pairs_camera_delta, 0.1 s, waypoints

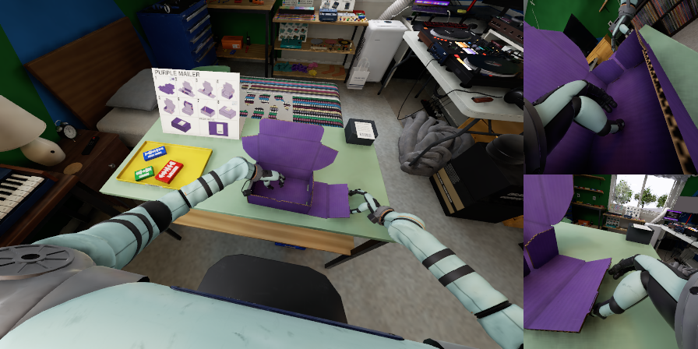R 343 108 681, -53 22 82, 34 -83 44, 64, tips 13 1 105, 18 78 105, 3 78 105. L 60 49 726, 28 53 80, -94 33 10, 23, tips 13 -21 104, 18 -57 106, 3 -57 105. Base. Head 10 52. Camera 641, -1 -58 -82

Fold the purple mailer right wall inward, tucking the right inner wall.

R: position x=-9 y=-3 z=+0 rotation rx=-0.1 ry=+0.0 rz=-0.3 grip=+1 thumb thumb_x=+0 thumb_y=+0 thumb_z=+0 middle middle_x=+0 middle_y=-1 middle_z=+0 | L: position x=-1 y=+5 z=+6 rotation rx=+0.2 ry=+0.3 rz=+0.0 grip=+8 thumb thumb_x=-2 thumb_y=+9 thumb_z=+1 index index_x=+0 index_y=+0 index_z=+0 middle middle_x=+0 middle_y=+2 middle_z=+0 | base forward=-1 left=+0 turn_left=+0.0 | head pan=-0.3 tilt=-0.3
